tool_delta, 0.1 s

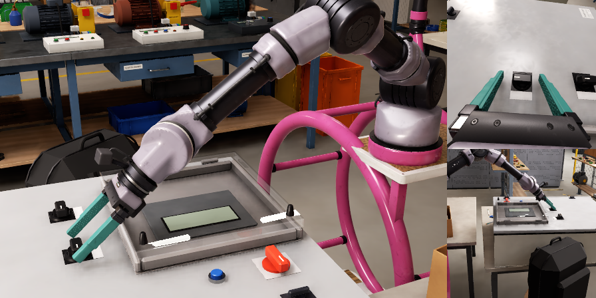R -264 555 915, -70 67 -25, -34 0 94, 78. Camera 1583, 0 38 92, 100 0 0

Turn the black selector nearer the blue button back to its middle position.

R505501487500500500502
